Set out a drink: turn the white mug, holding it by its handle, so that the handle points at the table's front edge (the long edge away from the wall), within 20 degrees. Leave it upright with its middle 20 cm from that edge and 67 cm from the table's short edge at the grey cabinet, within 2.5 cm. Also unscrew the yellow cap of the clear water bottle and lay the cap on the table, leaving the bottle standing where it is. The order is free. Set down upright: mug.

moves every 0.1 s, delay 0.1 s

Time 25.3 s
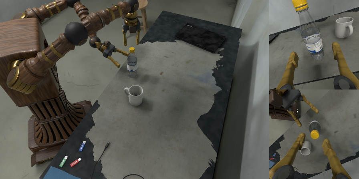C551 R497669470500600500598500519052e438616418 L489706474584531457454500411100e403646546

R498523498501500499500 L528508484499500499500
R498522498e513523505 L525508485
R498516497 L517506489
L508502494
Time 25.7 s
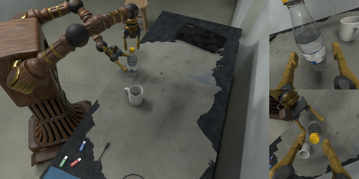C551 R498677470500600500598500519052e439618415 L499709469585531456454500411100e407651539

R497502498
R496500498500500500460 L499499499500500500460
R496500498500500500460 L499499499500500500460
R497500498500500500460 L498499499500500500460
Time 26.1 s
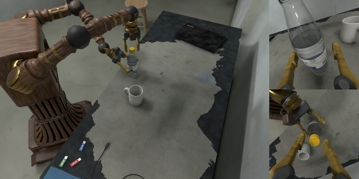C551 R498678470500600500598500519041e440618415 L500710468585531456454499411095e407652538

R497499498500500500468 L498498499500500500463
hold
hold
R497499499500500499500
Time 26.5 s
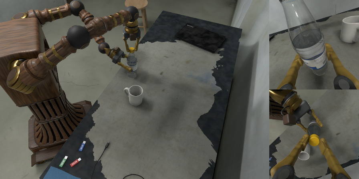C551 R498678469500600500598500519030e440618415 L500710468585531456454500411058e407652538

hold
L498498499500500500492
hold
hold
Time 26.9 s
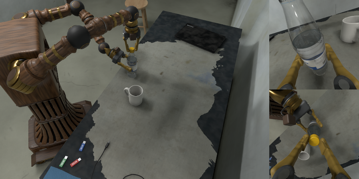C551 R498678470500600500598500519030e440618415 L500710468585531457454500411057e407652538

hold
hold
hold
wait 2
R497499499500478499500
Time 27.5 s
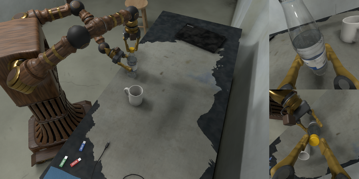C551 R498678470500600500598500519030e440618415 L500710468585531457454500411057e407652538

R497499499500457499500
R497499498500440499500
R497499498500434499500
R497499498500433499500
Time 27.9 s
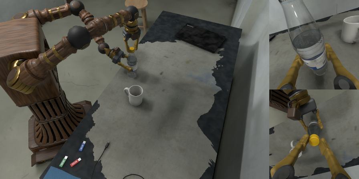C551 R498678470500600500579500561030e441619415 L500710468585531457455500411057e408651538

R497499498500433499500e511524508
R498499498500433499500
R498499498500434500500 L498498499500500500500
R497500498500434500500
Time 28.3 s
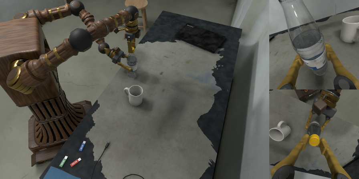C551 R498678470500600500514500599030e443622413 L500710468585531457455500411057e407651538

R497500499501434499500
R497500498501433499500
R497500498500433499500e509522509
R497500498500433500500
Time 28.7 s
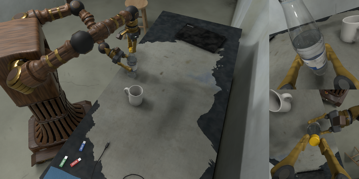C551 R498678470500600500441500581030e444623412 L500710468585531457455500411057e408651538

R497500499500433500500
R497500498500434500500
R497500498500434499500
R497500498500434499500
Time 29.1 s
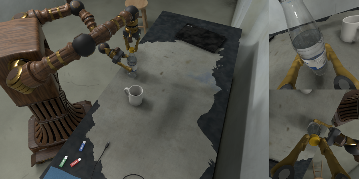C551 R498678470500600500401500517030e445625411 L500710468585531457455500411057e408651538

R497501498500433499500
R497501498500433500500e506521514
R498501498500433499500
R498501498500433500500
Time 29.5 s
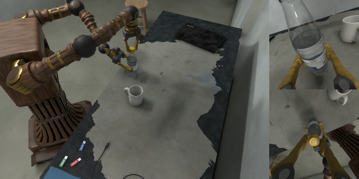C551 R497678470500600500418500443030e446627410 L500710468585531457455500411057e408651538

R498501498500433499500
R497501499500434499500
R497501499500434499500e504518515
R498502499500434499500
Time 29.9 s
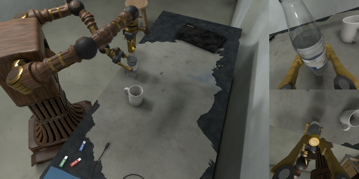C551 R497678470500600500480500402030e447628410 L500710468585531457455500411057e407651538

R498501498500437499500 L498498499
R498497498500454499500
R497494498
R497493499
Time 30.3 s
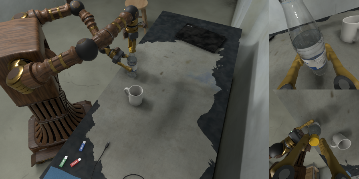C551 R498677470501600500544500410030e447629409 L500710468585531457455500411057e407651538

hold
hold
R496499498
hold
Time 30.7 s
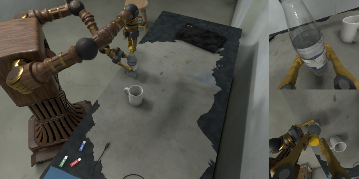C551 R498676470501600500547500412030e447629410 L500710468585531457454500411057e407651538

hold
hold
R495487495
R493476489 L498498500500500500540
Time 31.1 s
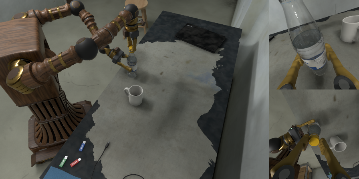C551 R498676470501600500547500412030e447628410 L500710468585531457454500411057e407651538

R486475473 L498498500500500500540
R478485457e504496459 L498498500500500500540
R472494444 L498499499500500500531
R470498439
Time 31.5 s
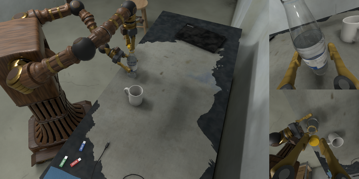C551 R493669461502600500547499412030e446623394 L500710468585531457454500411098e407651538

R468500437
R468500436 L496497500
R468500435e489510443 L482492508
R468500436e487514445 L465486517e487489524
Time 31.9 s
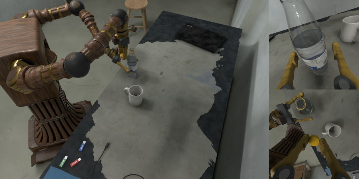C551 R484669440502600501547500412030e442623370 L500710468585531457454500411100e407650539

R467501436 L452480524e479482534
R468502437 L446477526e474479537
R469509438 L445475526e471479536
R470518441 L446473526e468479535
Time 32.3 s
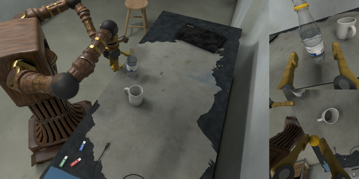C551 R474670419502600501547500412030e434629349 L485704476585531457455500411100e398641551

R474533449 L447472526e465480534
R479546459 L449472525e463482532
R486558472 L462479518e472489523
R490564481 L478488509e485498514
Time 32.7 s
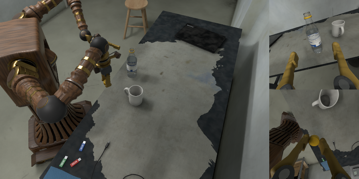C551 R466681403501600500547500412030e426640335 L468695485585531457455500411100e385633562

R493567487 Le497503505
R494567489 L497498500
R494567490
R494567490
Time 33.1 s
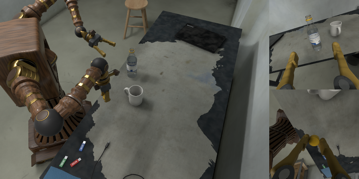C551 R465704398501600500547499412030e424648331 L464693487585531457455500411100e384632563

R495562491
R495554493
R496540495
R497528498
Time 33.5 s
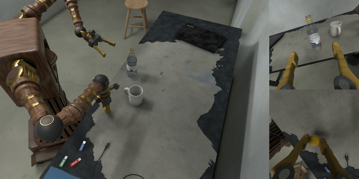C551 R463724396501600500547500412030e424653330 L464693487585531457455500411100e384632563

R498515499
hold
hold
R499502499500500500518
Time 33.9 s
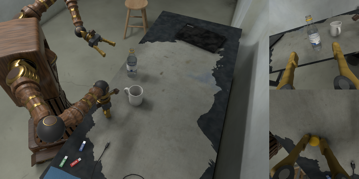C551 R463729395501600500547500412030e424654330 L464693487585531457455500411100e384632563

hold
hold
hold
hold
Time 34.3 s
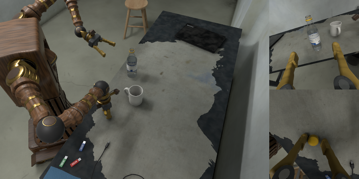C551 R464729395501600500547500412047e424654330 L464693486585531457454500411100e384632563

hold
R497482502
R497462501
R498443500e502488503
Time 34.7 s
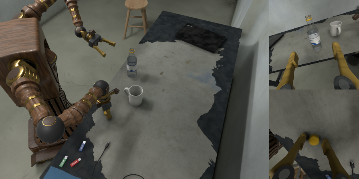C551 R463725395501600500547500412048e423653330 L464693487585531457455500411100e384632563

R497438499500500500540
R495437499500500500540
R492437499500500501540
R485438499500500501533
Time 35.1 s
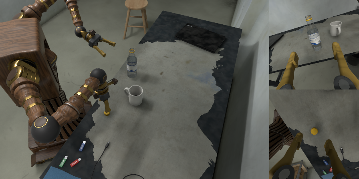C551 R462704395502600501547500412087e421650328 L464693487585531457454500411100e384632563

R480439499
R475441499
R473445499
R479461499
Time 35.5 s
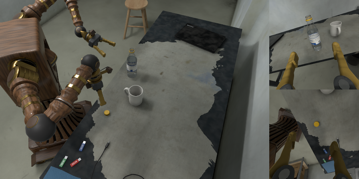C551 R456685395502600501547500412100e418646327 L464693487585531457454500411100e384632563

R487478499
hold
hold
hold
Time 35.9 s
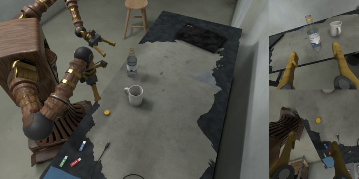C551 R453680395501600501547500412100e418644327 L464693487585531457455500411100e384632563

hold
hold
hold
hold
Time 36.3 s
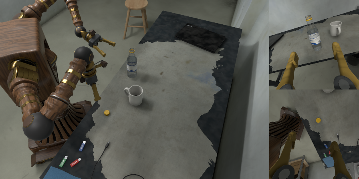C551 R453680395501600500547500412100e418644327 L464693487585531457455500411100e384632563

hold
hold
hold
hold
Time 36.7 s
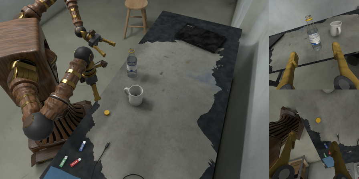C551 R453680395501600500547500412100e418644327 L464693487585531457455500411100e384632563

done
